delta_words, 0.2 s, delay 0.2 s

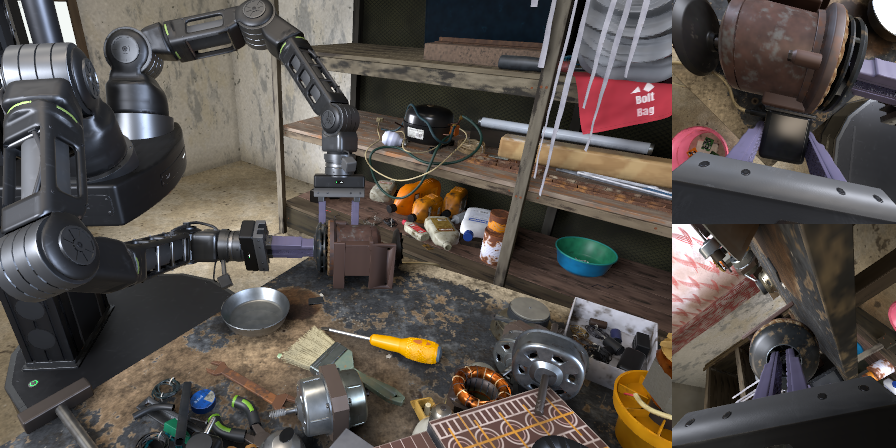R -36 438 752, 100 0 -1, 1 93 36, 10. L 14 466 848, 0 96 -26, -100 0 0, 58. Camera 496, 1 45 89, 100 -2 0

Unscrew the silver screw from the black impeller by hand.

R right 2 up 1 tipnear 21 open 15 L left 6 near 1 cw 2 close 10
